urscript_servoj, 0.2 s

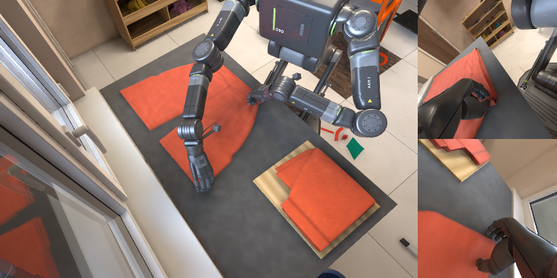R joints 83 -2 -72 27 83 -51 -50, 711 6 18, 18 -13 -97, 41 91 -5, 55, tips 15 12 124, 21 82 125, 4 81 126, -12 83 121, -28 85 109. L joints 62 36 -78 127 73 -63 -22, 283 3 16, 0 -1 -100, 25 97 -1, 0, tips 15 -57 119, 21 -69 125, 4 -73 125, -12 -64 121, -28 -70 110. Torso joints 188. Base. Camera 980 334 1009, -37 -36 -86, -59 80 -8
servoj([1.4515, -0.0352, -1.2559, 0.4665, 1.4430, -0.8856, -0.8658]) # right
rq_move(109) # right
set_thumb([0.015, 0.012, 0.124]) # right
set_index([0.021, 0.082, 0.125]) # right
set_middle([0.004, 0.081, 0.126]) # right
set_ring([-0.012, 0.083, 0.121]) # right
set_little([-0.028, 0.085, 0.109]) # right
servoj([1.0760, 0.6289, -1.3531, 2.2083, 1.2687, -1.1046, -0.3789]) # left
rq_move(255) # left
set_thumb([0.015, -0.057, 0.119]) # left
set_index([0.021, -0.069, 0.125]) # left
set_middle([0.004, -0.073, 0.125]) # left
set_ring([-0.012, -0.064, 0.121]) # left
set_little([-0.028, -0.070, 0.110]) # left
set_torso([0.188])
set_base([0.000, 0.000, 0.0000])

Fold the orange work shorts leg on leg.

servoj([1.4488, -0.0376, -1.2571, 0.4596, 1.4441, -0.8830, -0.8705]) # right
rq_move(108) # right
set_middle([0.004, 0.081, 0.125]) # right
set_ring([-0.013, 0.082, 0.121]) # right
servoj([1.0741, 0.6282, -1.3580, 2.2043, 1.2682, -1.1087, -0.3803]) # left
set_thumb([0.021, -0.083, 0.100]) # left
set_index([0.020, -0.048, 0.117]) # left
set_middle([0.004, -0.061, 0.121]) # left
set_ring([-0.013, -0.068, 0.122]) # left
set_base([0.000, 0.000, 0.0001])
